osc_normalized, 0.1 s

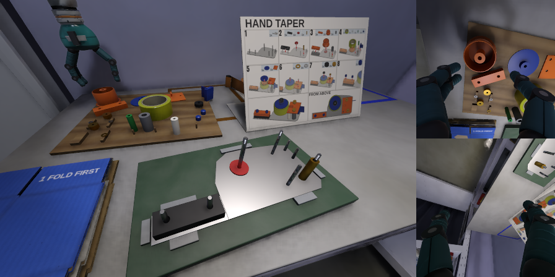R 344 -250 275, 32 -12 -94, 35 94 0, 126, tips 0 -75 146, 12 74 147, -12 74 147. L 451 608 103, 0 -2 -100, 71 -70 2, 88, tips 0 53 146, 12 -52 147, -12 -52 147. Base. Head 28 40. Camera 183 40 254, 68 36 -64, 47 -88 0

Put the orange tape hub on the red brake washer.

[0.000, 0.000, 0.000, 0.000, 0.000, 0.000, -1.00, 0.000, 0.000, 0.000, 0.000, 0.000, 0.000, 0.000, 0.000, 0.000, 0.011, 0.029, -0.028, 0.000, 0.000, 0.000, -0.41, 0.000, 0.000, 0.000, 0.000, 0.000, 0.000, 0.000, 0.000, 0.000, 0.000, 0.000, 0.000, 0.000, 0.000]
